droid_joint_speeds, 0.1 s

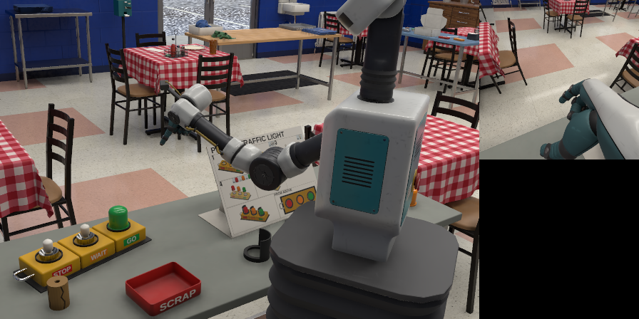R joints 47 6 69 -21 -76 78, 685 -355 291, 50 16 -85, 31 -95 0, 51, tips 15 2 124, 15 91 126, 7 44 74, -10 40 66, -21 39 59. Torso joints 450. Base. Camera -184 1000 854, 38 -85 -37, -90 -43 4

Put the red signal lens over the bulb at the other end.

[-0.02, 0.42, 0.16, 0.13, -0.35, 0.11, 0.47, 0.000, 0.000, 0.000, 0.000, 0.000, 0.000, 0.000, 0.000, 0.000, 0.000, 0.000, 0.000, 0.000, 0.000, 0.000, 0.000, 0.000, 0.000, 0.00]
